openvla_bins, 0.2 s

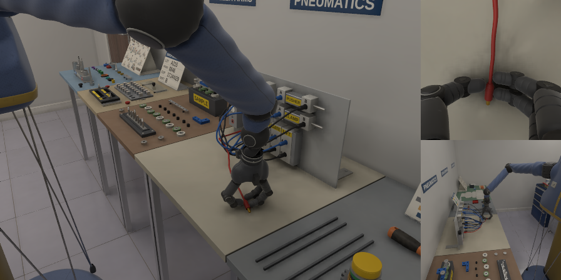R 109 197 1040, -4 80 59, 95 -16 27, 11, tips 0 -20 159, 15 12 160, -15 15 160. Base. Camera 639, -3 -90 -43

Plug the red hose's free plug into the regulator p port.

128 128 128 128 128 128 17 128 128 128 128 126 128 128 128 128 128 128 128
